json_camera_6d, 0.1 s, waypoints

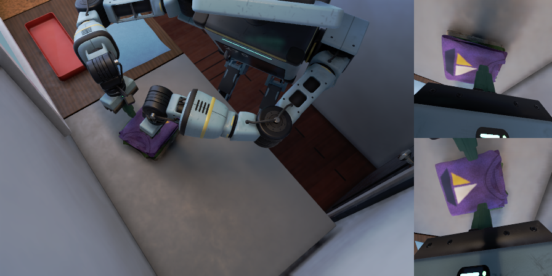R -254 -83 1047, 18 54 82, -55 75 -37, 0. L -165 -26 1025, -17 33 93, -55 75 -37, 0. Base. Camera 1827, 2 -43 -90
{"right": {"position": [-0.254, -0.083, 1.047], "rotation": [0.815, 0.389, -0.430, -0.552, 0.748, -0.369], "gripper": 0.000}, "left": {"position": [-0.165, -0.026, 1.025], "rotation": [0.818, 0.572, -0.050, -0.548, 0.752, -0.366], "gripper": 0.000}, "base": [0.000, 0.000, 0.000]}

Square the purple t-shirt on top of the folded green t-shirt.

{"right": {"position": [-0.251, -0.085, 1.048], "rotation": [0.816, 0.393, -0.424, -0.552, 0.748, -0.369], "gripper": 0.000}, "left": {"position": [-0.164, -0.029, 1.027], "rotation": [0.817, 0.575, -0.042, -0.549, 0.753, -0.362], "gripper": 0.000}, "base": [0.000, 0.000, -0.001]}
